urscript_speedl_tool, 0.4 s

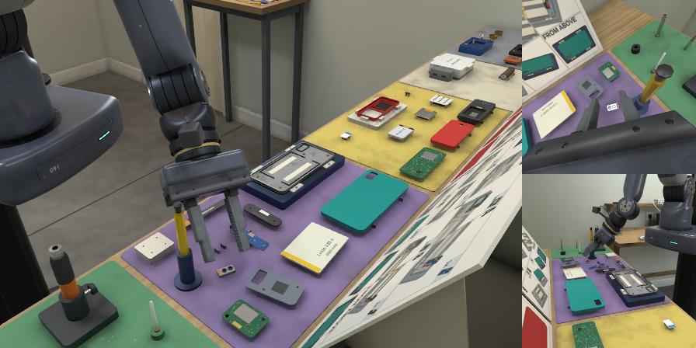R -51 403 435, 29 72 -63, -89 -4 -45, 38. Base. Camera 449, -1 55 83, 100 1 0

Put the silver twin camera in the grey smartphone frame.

speedl(in_tool([0.000, -0.004, -0.006, -0.25, 0.13, 0.53]), a=5)
rq_move(167)
set_base([0.000, 0.000, 0.000])
